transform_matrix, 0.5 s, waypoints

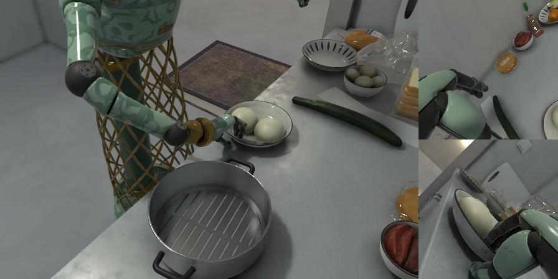R 420 -91 20, 14 45 -88, 27 84 47, 19, tips 13 22 104, 18 52 106, 4 55 105. L 438 38 343, 0 0 -100, -100 0 0, 81, tips 13 10 103, 18 -89 104, 3 -89 105. Camera 802 -690 669, -45 58 -68, 79 61 0
right matrix: -0.953 0.269 0.141 0.420 0.303 0.843 0.445 -0.091 0.001 0.467 -0.884 0.020; gripper: 0.019; thumb: 0.013 0.022 0.104; index: 0.018 0.052 0.106; middle: 0.004 0.055 0.105
left matrix: 0.000 -1.000 -0.001 0.438 -1.000 0.000 0.002 0.038 -0.002 0.001 -1.000 0.343; gripper: 0.081; thumb: 0.013 0.010 0.103; index: 0.018 -0.089 0.104; middle: 0.003 -0.089 0.105

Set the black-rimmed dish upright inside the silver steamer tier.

right matrix: -0.953 0.269 0.141 0.420 0.303 0.843 0.445 -0.090 0.001 0.466 -0.885 0.019; gripper: 0.008; thumb: 0.013 0.029 0.104; index: 0.018 0.050 0.106; middle: 0.004 0.050 0.105
left matrix: 0.000 -1.000 -0.001 0.439 -1.000 0.000 0.001 0.040 -0.001 0.001 -1.000 0.343
